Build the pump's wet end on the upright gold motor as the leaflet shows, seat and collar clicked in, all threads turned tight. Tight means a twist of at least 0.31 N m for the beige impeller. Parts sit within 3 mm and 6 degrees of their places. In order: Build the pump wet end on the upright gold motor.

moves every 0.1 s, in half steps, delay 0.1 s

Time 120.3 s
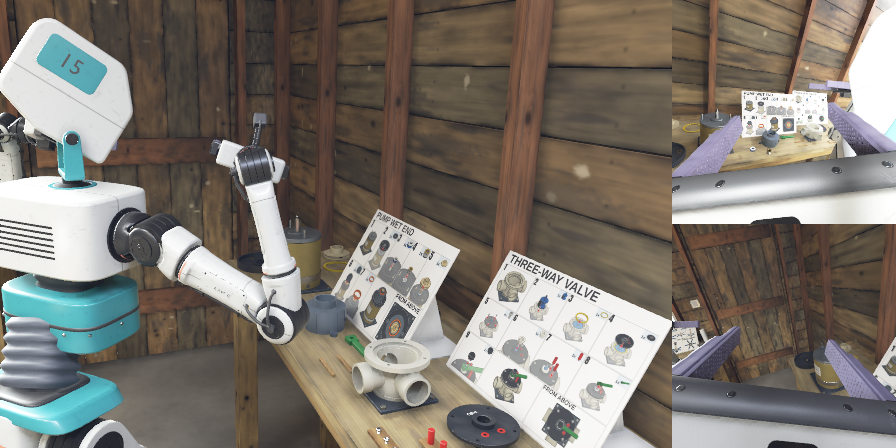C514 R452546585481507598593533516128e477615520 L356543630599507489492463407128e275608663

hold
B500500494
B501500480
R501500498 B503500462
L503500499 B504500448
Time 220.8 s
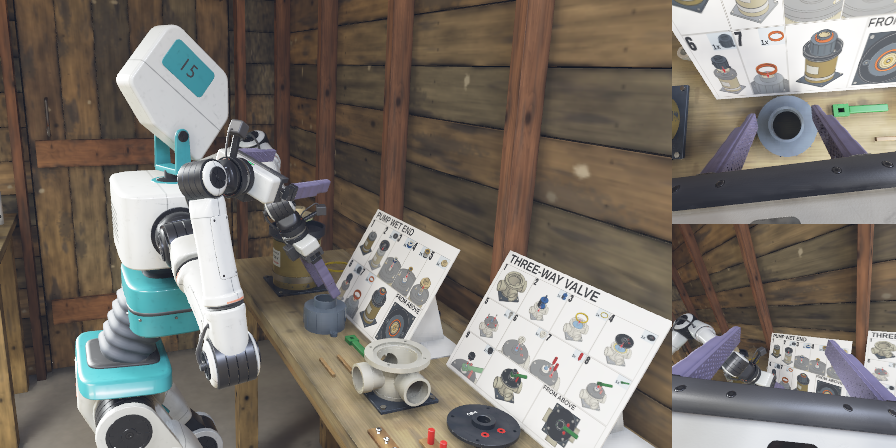C514 R484546542552507585579533449128e459615477 L500638615545586522544500410082e447554667

L500528500
L499520499
L500510500
hold
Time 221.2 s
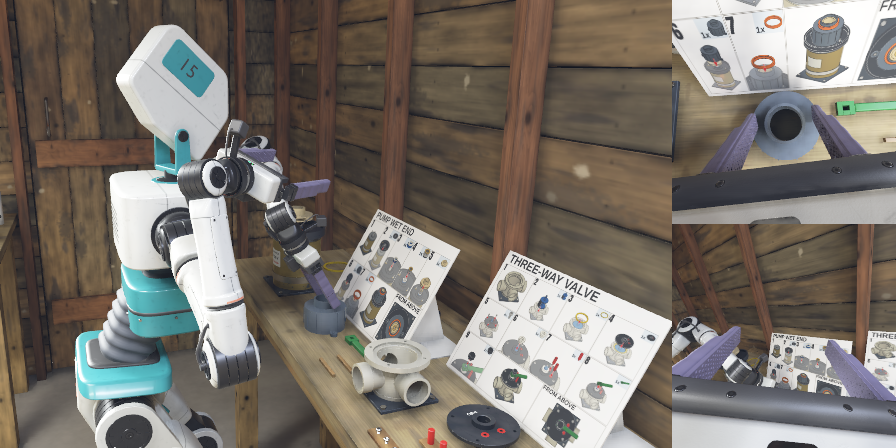C514 R484546542552507585579533449128e459615477 L500643615545586522544500410082e448557666

hold
L500500500500500500460
L500500500500500500460
L500500500500500500460
hold
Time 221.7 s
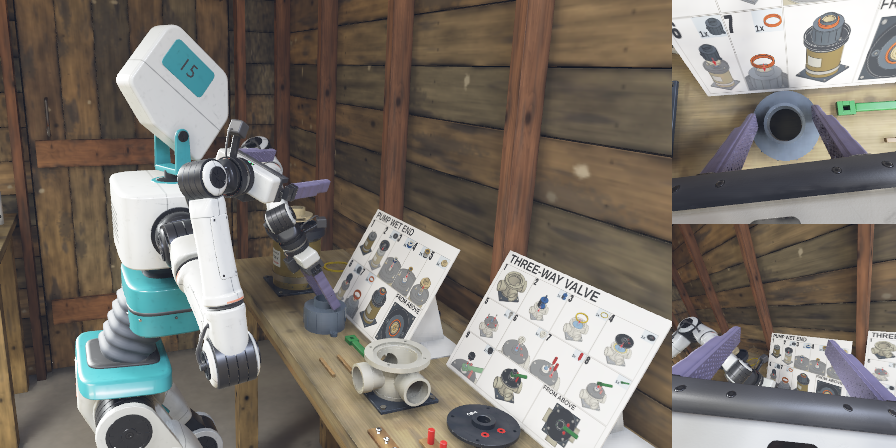C514 R484546542552507585579533449128e459615477 L500644615545586522544500410067e448557666

L500500500500500500460
L500500500500500500490
L500498500500500500490
L497476503500500500490
L493444507
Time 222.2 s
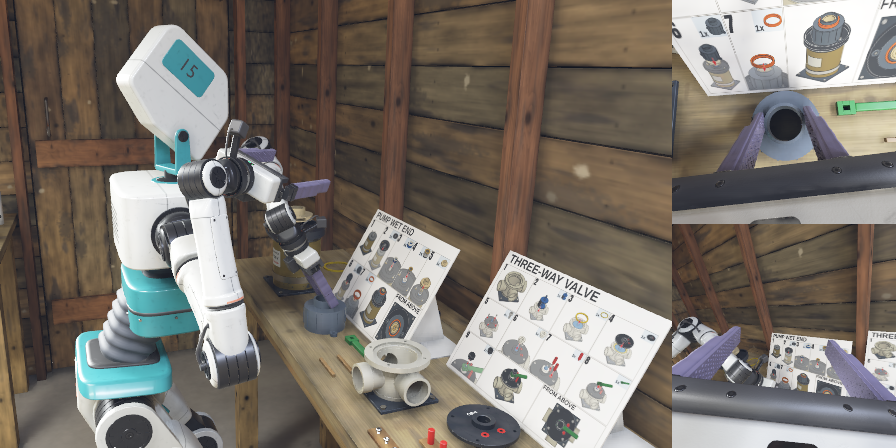C514 R484546542552507585579533449128e459615477 L500642615545586522544500410058e448556667

L483420520
L472410532
L465408542
L461410546
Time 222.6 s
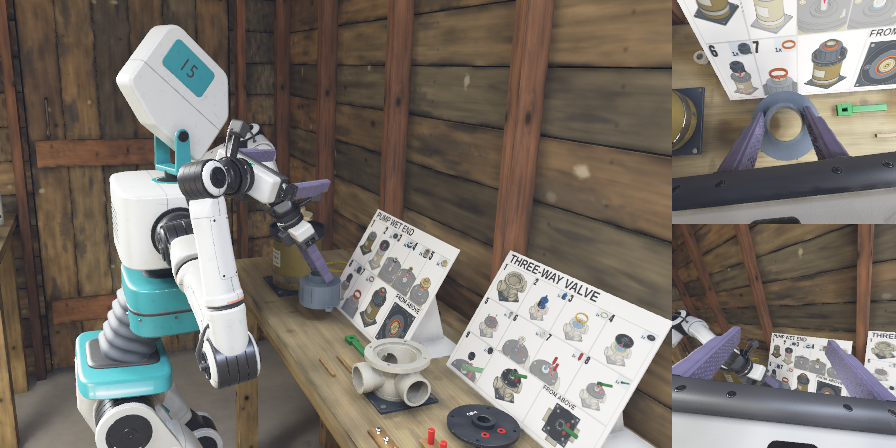C514 R484546542552507585579533449128e459615477 L494623621546586522544499410058e440546676

L460412547e446456550
L460414547e443458548
L458414549
L457414550
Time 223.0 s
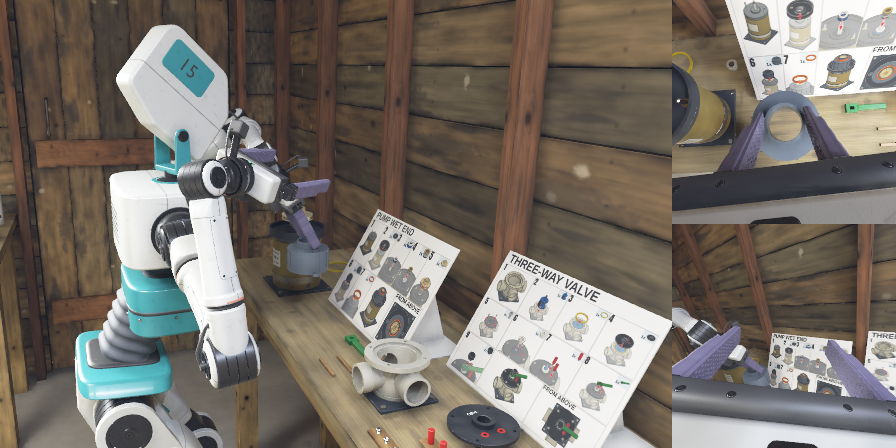C514 R484546542552507585579533449128e459615477 L485604632546586522544499410058e428537687

L458416552
L458416552
L460424547501502501500
L463436544
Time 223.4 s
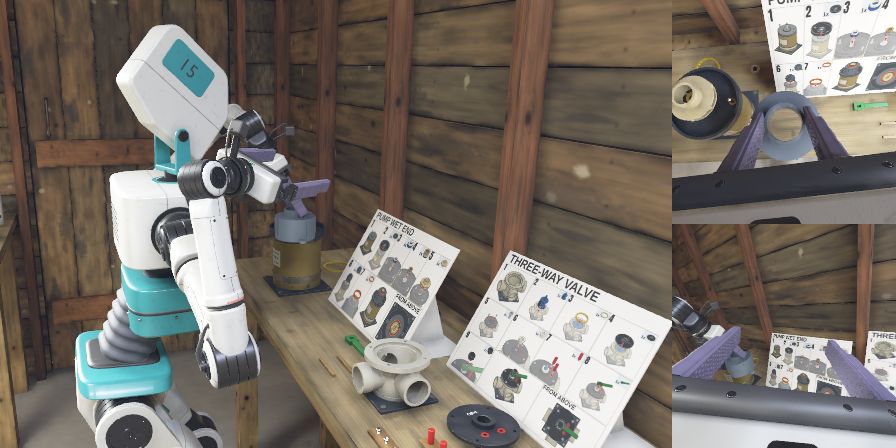C514 R484546542552507585579533449128e459615477 L476586642545586522543500410058e415534696

L469454537
L475470529
L485484519
hold
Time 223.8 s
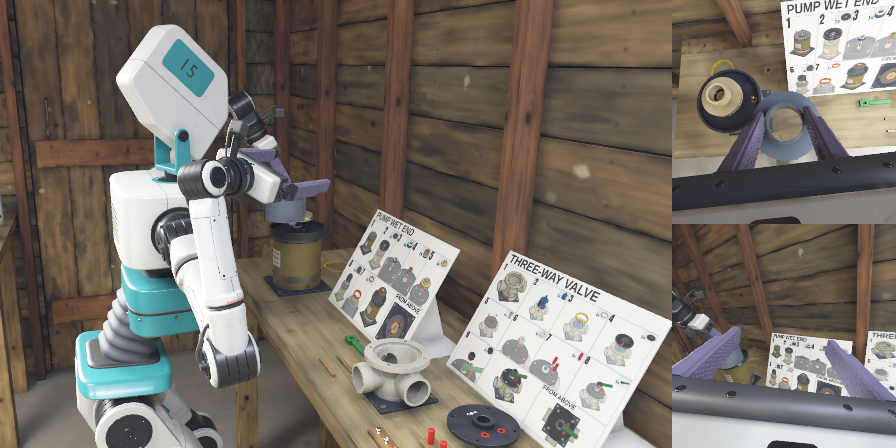C514 R484546542552507585579533449128e459615477 L470579649545586522543500410058e408534701

L499498501
hold
hold
L505500524
L509500554
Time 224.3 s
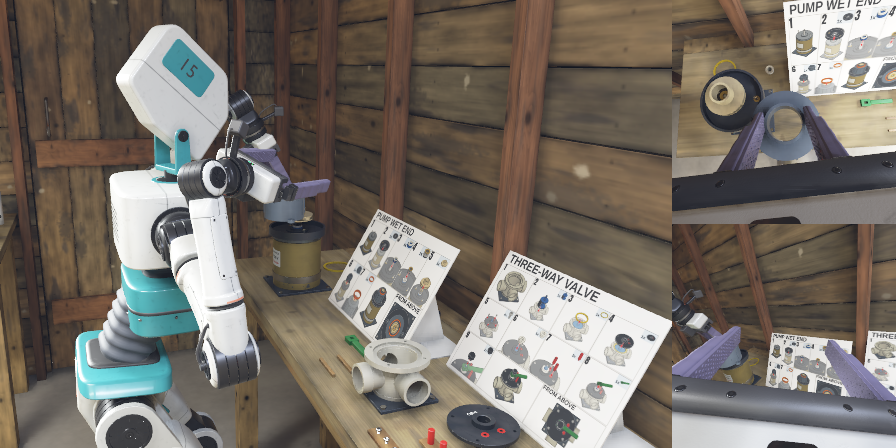C514 R484546542552507585579533449128e459615477 L471579651545586522543500410058e407534702

L511500578e464530543
L513500587e460532544
L514498589
L514500589
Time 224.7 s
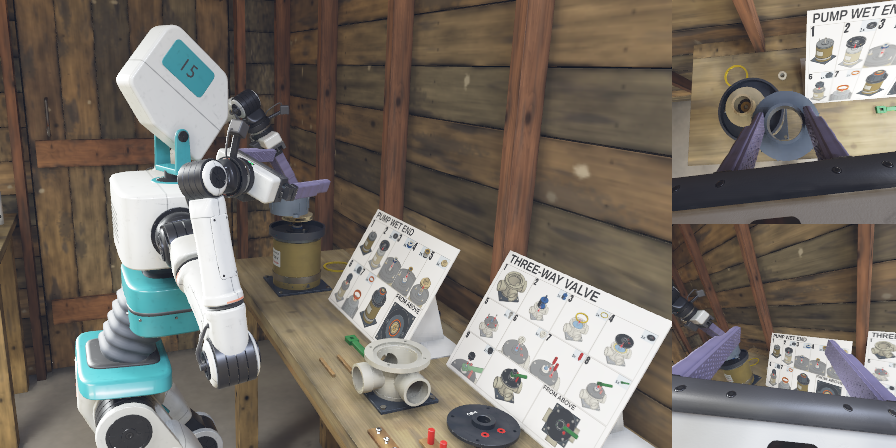C514 R484546542552507585579533449128e459615477 L474579669545587521543500410058e399542712

L513500587500498500500
L513498582
L511502566
L508504549
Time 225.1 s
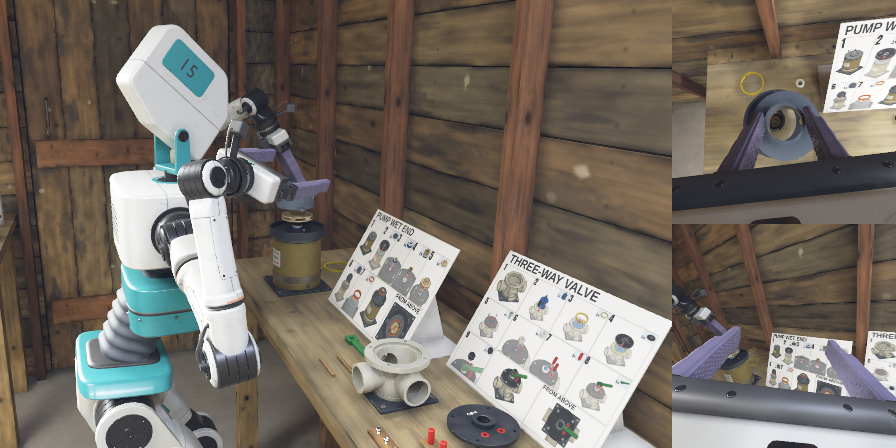C514 R484546542552507585579533449128e459615477 L476579687545587521544499410058e393549718

L505510532
L503516517
L500524506
L500530500
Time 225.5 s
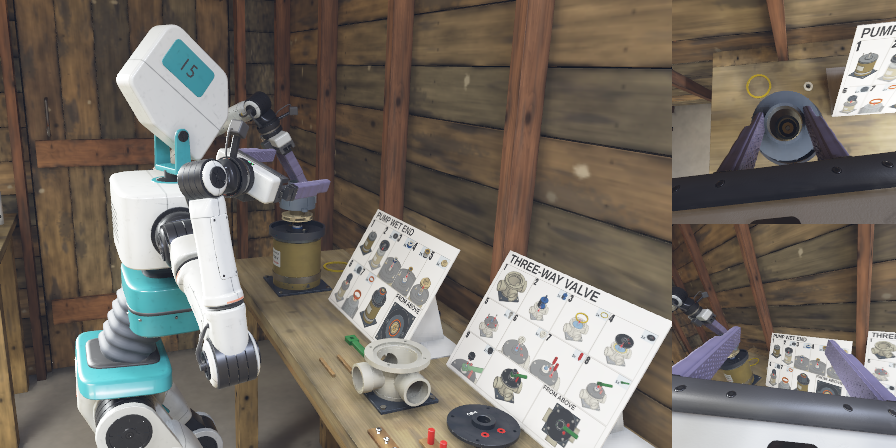C514 R484546542552507585579533449128e459615477 L477583691545587522544500410058e392552720

L500532500
L500530500e492508506
L499530499
L499528499
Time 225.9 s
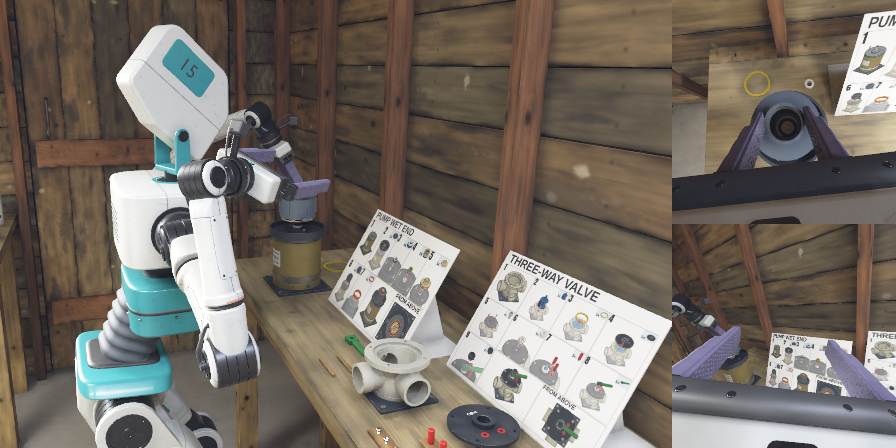C514 R484546542552507585579533449128e459615477 L477590691545587522544500410058e390554721

L500522500
hold
hold
L499498499
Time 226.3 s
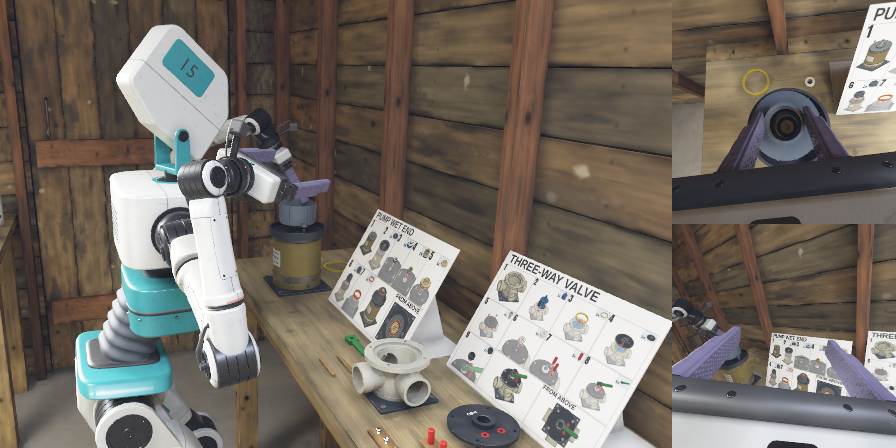C514 R484546542552507585579533449128e459615477 L477593691545587522544500410058e390556722

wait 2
L500500500
L500504500
L500510500
L500512500
L500512500
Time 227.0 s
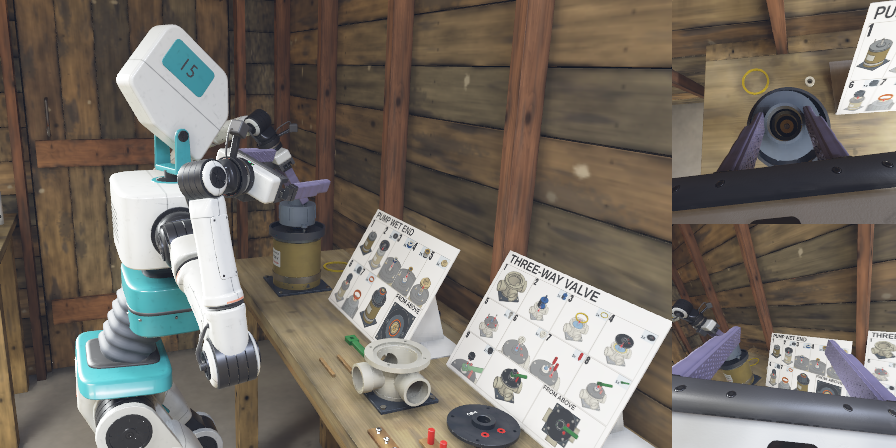C514 R484546542552507585579533449128e459615477 L477594691545587522544500410058e390556722

L500510500
L500510500
L500512500
L500510500
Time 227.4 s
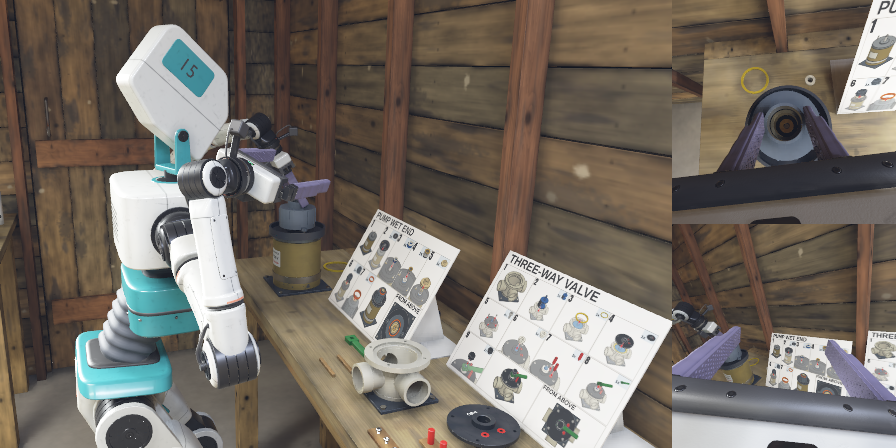C514 R484546542552507585579533449128e459615477 L477597691545587522544500410058e390557722

L500510500
L500510500
L500510500
L500508500
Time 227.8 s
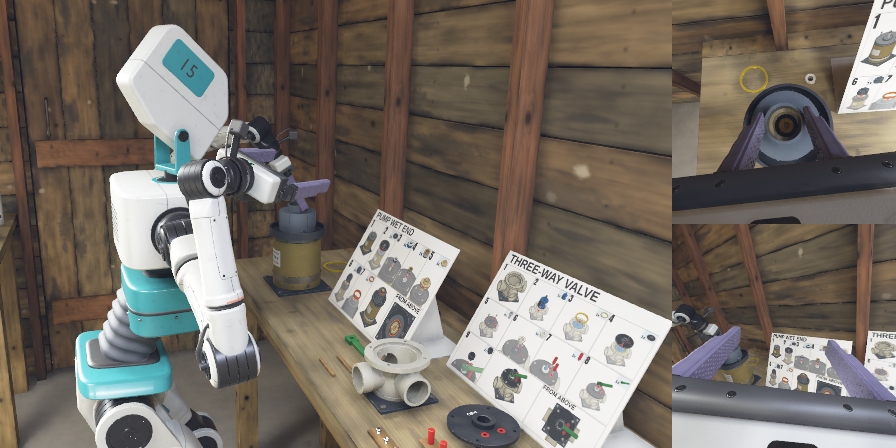C514 R484546542552507585579533449128e459615477 L477599691545587522544500410058e390558723

hold
L500502500
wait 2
E495500
L500502500 E474500
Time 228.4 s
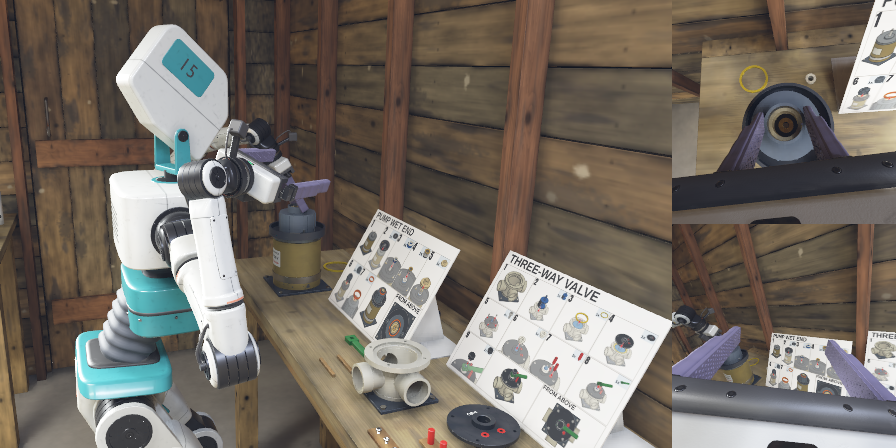C514 R484546542552507585579533449128e459615477 L477600691545586522544500410058e390559723

E442500
E409500
E390500
E388500
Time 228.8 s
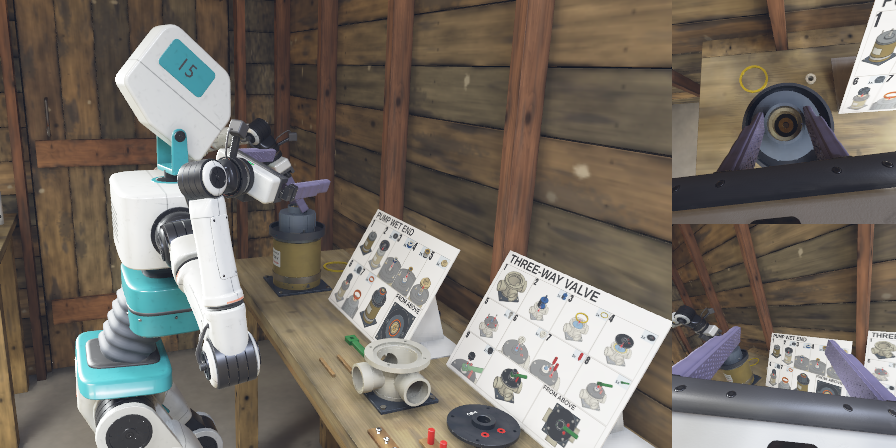C514 R484546542552507585579533449128e459615477 L477600691545586522544500410058e390559723

E407500
E440500
hold
hold
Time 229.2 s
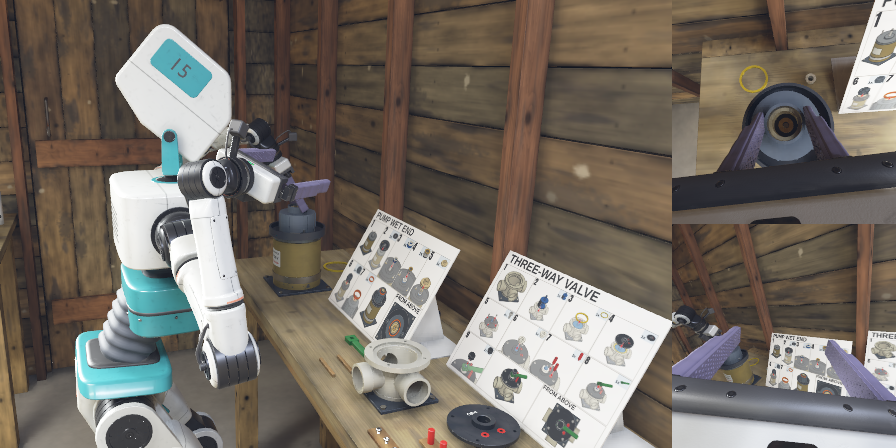C514 R484546542552507585579533449128e459615477 L477600691545586522544500410058e390559723

hold
hold
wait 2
R500500500500500500462 L500504500500500500524
hold
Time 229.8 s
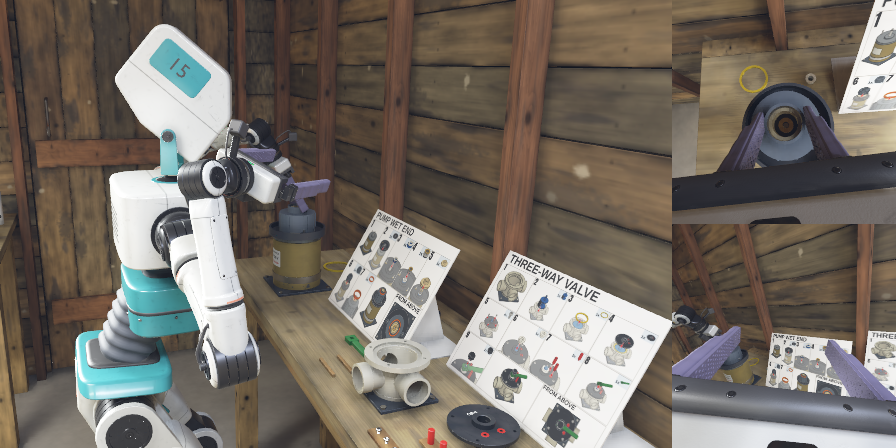C514 R484546542552507585579533449128e459615477 L477600691545586522544500410058e390559723

hold
hold
hold
L500498500
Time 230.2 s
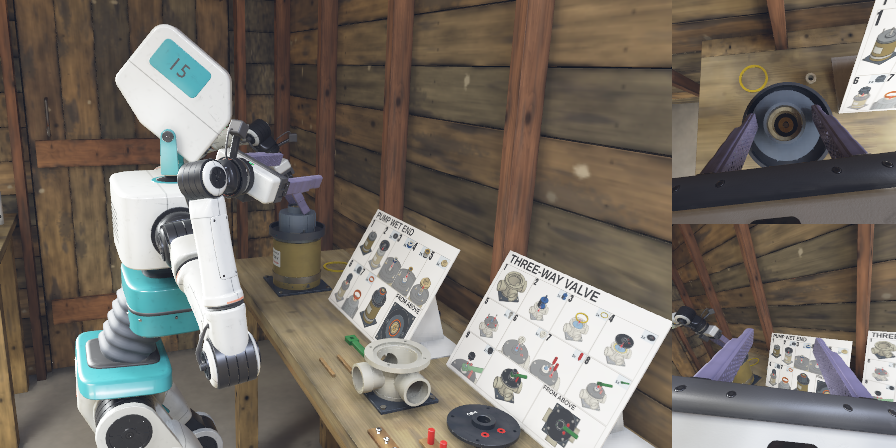C514 R484546542552507585579533449090e459615477 L477600691545586522544500410082e390559723

R502502498 L500494500
R518520478496510504500 L494472503
R537540454489520505500 L485448510500496500500
R551554437485526506500 L457444526500492500500
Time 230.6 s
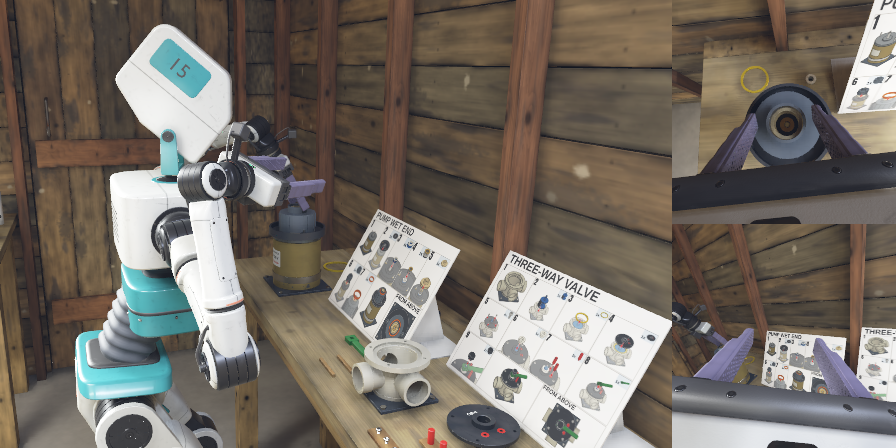C514 R488550537558511581575533442090e459617478 L475594692545586522545500411082e389557723

R558564428483530510500 L429456541500488500500e437502507
R561566424483532512500e462524496 L412472549502488498500
R561568422485532512500e439526489 L408482550502486500500
R559570422485534512500e427522486 L408496550500486500500
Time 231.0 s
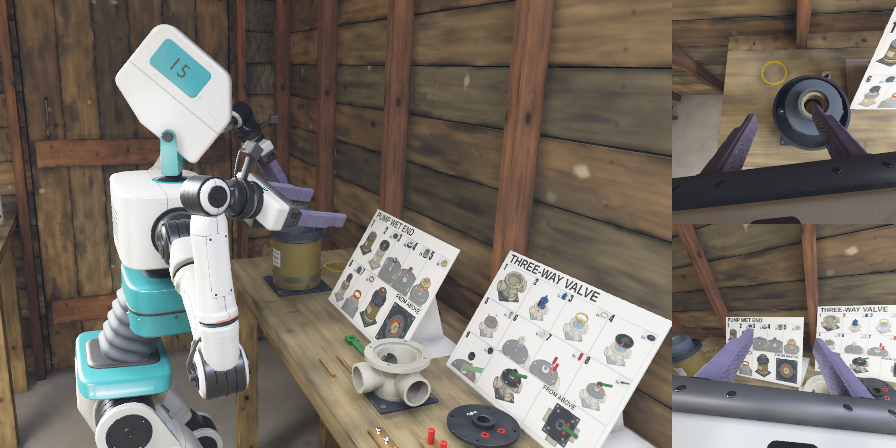C514 R501564521573525564557530423090e451623478 L458587702544586527553500415082e373560725

R559568422484534514500e437516489 L412510549500486500500
R557568424484534514500e441510492 L425526544502488500500
R557568422486534515500e448508494 L442540532502490502500
R557570420488534515500e462506496 L466546520502492502500
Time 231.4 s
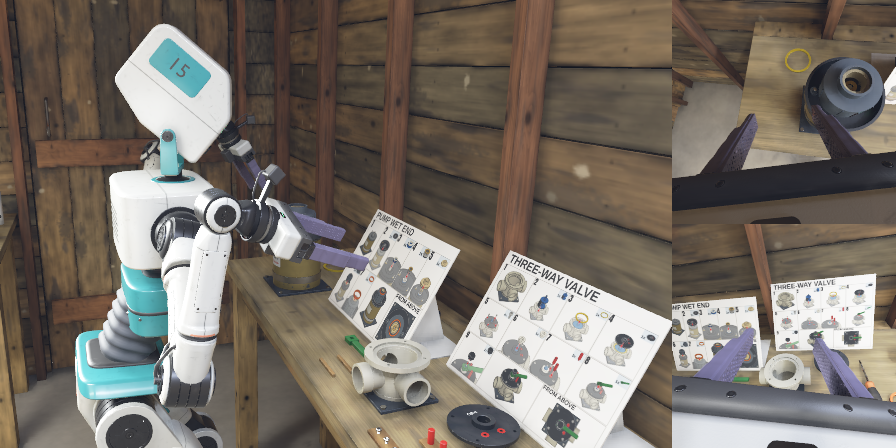C514 R513580504582539541533526409090e438626476 L441592711542585531560499420082e358572725

R557570422488532515500e472504499 L483542510500492502500
R555570423488532517500 L494526503
R553570423490534517500
R553570423492534517500 L500502500
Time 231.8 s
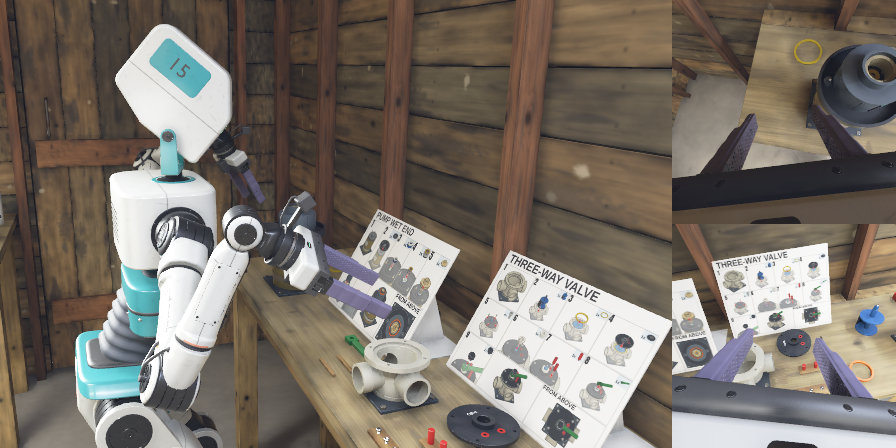C514 R525595487584552517507521402090e433626476 L439598712541586532563500422082e355575725

R553572423492534517500
R550572425492534517500
R550572427494534517500
R548570427496534518500
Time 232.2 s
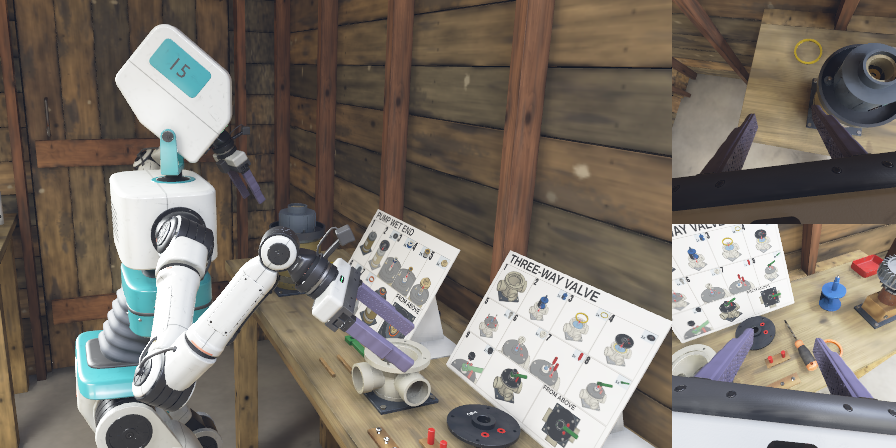C514 R536611470577564495481515403090e433623474 L439598712540586532563500422082e355575725

R548572429496532518500
R546574431496532518500
R546576433498534520500
R543578434500534518500
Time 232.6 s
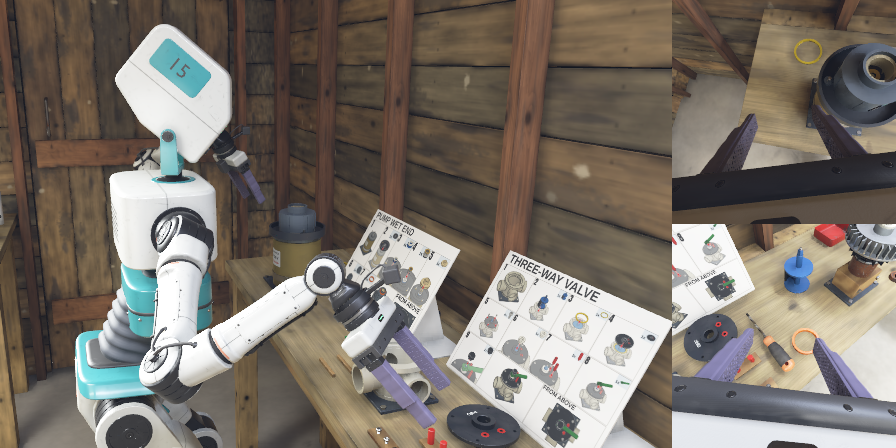C514 R546628455562574476456508411090e439616471 L439598712540586532563500422082e355575725

R541578438500532518500
R536574448500530516500e545450493
R529566457500526514500e543446495
R517556472501520510500
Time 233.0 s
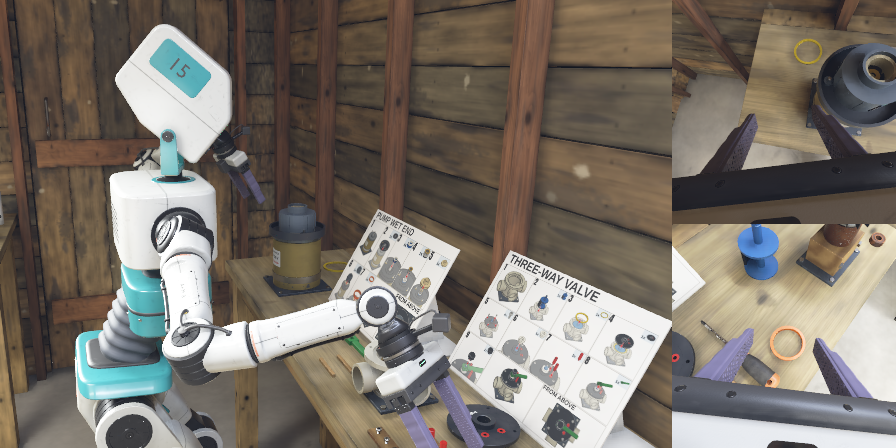C514 R553644443545582465437501423090e449605469 L439598712540586532563500422082e355575725

R510544483501516506500
R505526492502510504500
R502508498
R502500500
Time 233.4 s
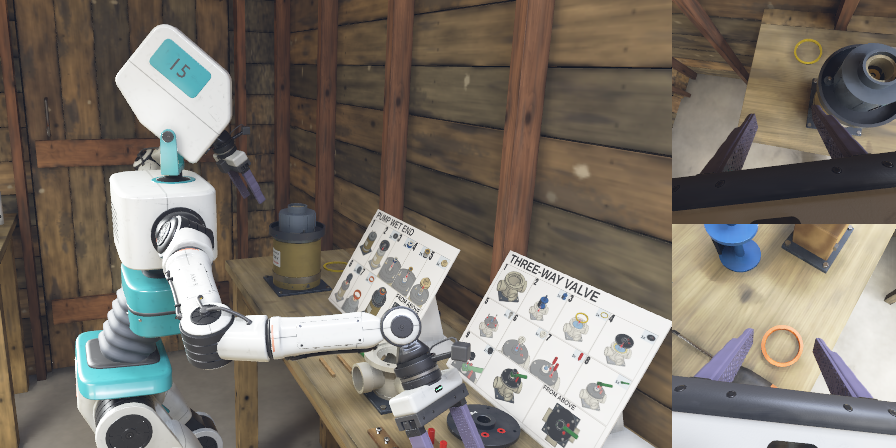C514 R554651440539584462431499428090e453601470 L439598712540586532563500422082e355575725

hold
R502500500
R504510496
R507522493
R507528493
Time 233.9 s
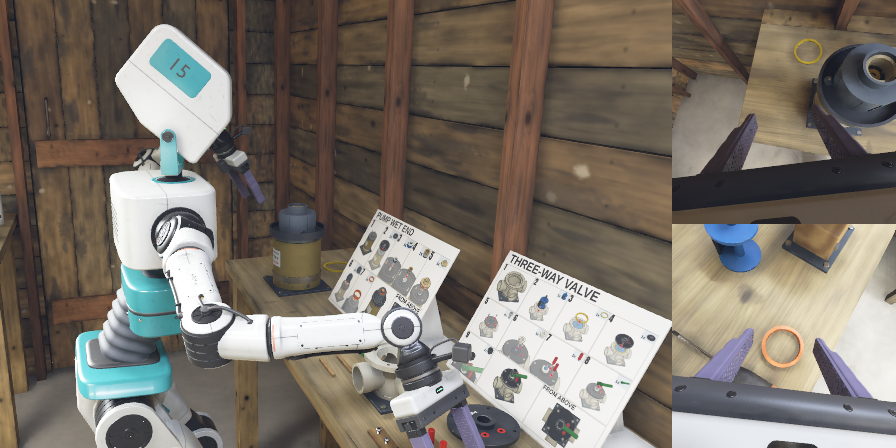C514 R555652440539584462431500428090e454600470 L439598712540586532563500422082e355575725

R505526494
R502520498
R500518500
R500512500
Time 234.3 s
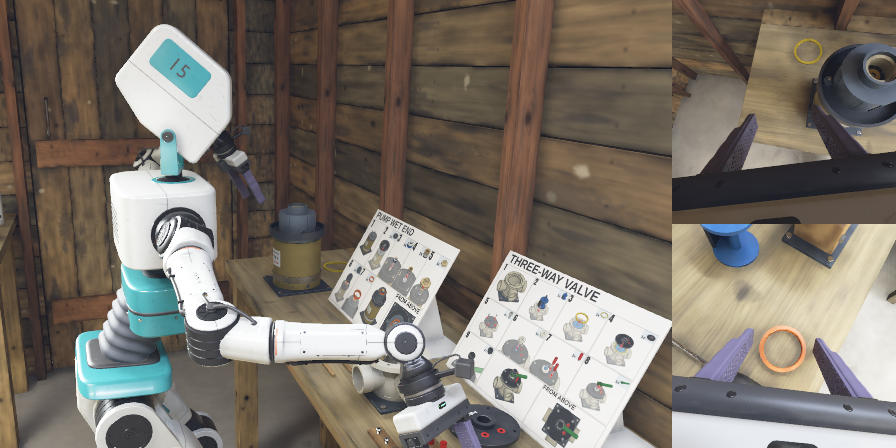C514 R556657439539584462431500428090e454600470 L439598712540586532563500422082e355575725

hold
hold
hold
Re500516504
Re499536510
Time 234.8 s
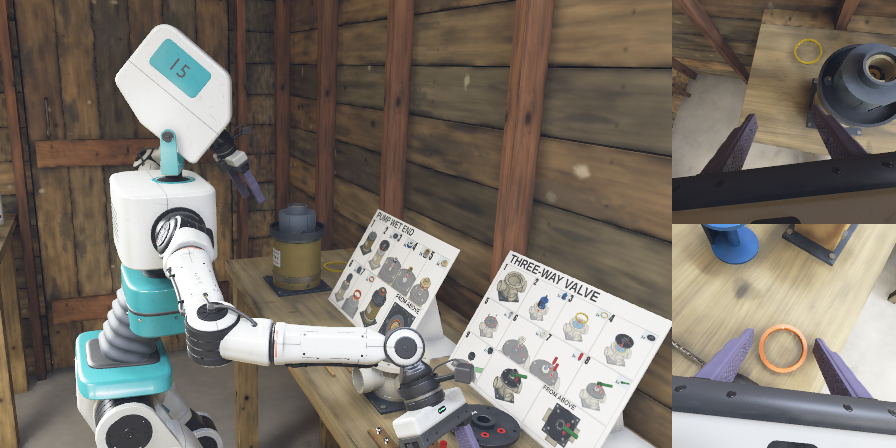C514 R556658439539584462431500428090e454602470 L439598712540586532563500422082e355575725

Re502546514
R502500500e504544517
Re506546521
Re508546523
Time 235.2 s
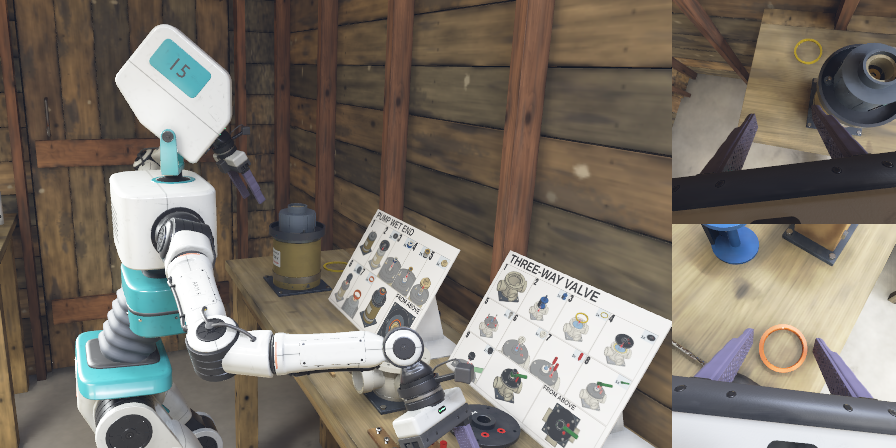C514 R556658439539584462431500428090e455611474 L439598712540586532563500422082e355575725

Re511548527
Re513548532
Re513538528
hold
